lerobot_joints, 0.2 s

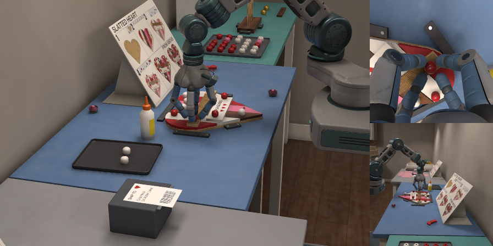R joints 53 -84 34 95 0 51 25, 521 90 54, 0 0 -100, 99 11 0, 29, tips 0 -24 157, 24 0 158, 0 24 157, -24 0 157. Torso joints 580. Base. Camera 83 1707 783, 25 -88 -41, -96 -27 -1
{"j1.pos": 52.8, "j2.pos": -84.5, "j3.pos": 34.3, "j4.pos": 94.7, "j5.pos": 0.1, "j6.pos": 50.8, "j7.pos": 25.1, "grip.pos": 18, "thumb_x.pos": 0.0, "thumb_y.pos": -24.1, "thumb_z.pos": 157.0, "index_x.pos": 24.1, "index_y.pos": 0.0, "index_z.pos": 157.5, "middle_x.pos": 0.0, "middle_y.pos": 23.7, "middle_z.pos": 156.9, "ring_x.pos": -23.8, "ring_y.pos": 0.0, "ring_z.pos": 157.2, "t1.pos": 579.9, "forward.pos": 0.0, "left.pos": 0.0, "turn_left.pos": 0.0}

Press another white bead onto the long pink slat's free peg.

{"j1.pos": 48.7, "j2.pos": -83.1, "j3.pos": 33.8, "j4.pos": 91.6, "j5.pos": 0.1, "j6.pos": 54.5, "j7.pos": 27.8, "grip.pos": 24, "thumb_x.pos": 0.0, "thumb_y.pos": -29.3, "thumb_z.pos": 157.0, "index_x.pos": 29.5, "index_y.pos": 0.0, "index_z.pos": 157.5, "middle_x.pos": 0.0, "middle_y.pos": 28.9, "middle_z.pos": 156.8, "ring_x.pos": -29.3, "ring_y.pos": 0.0, "ring_z.pos": 157.2, "t1.pos": 579.9, "forward.pos": 0.0, "left.pos": 0.0, "turn_left.pos": 0.0}
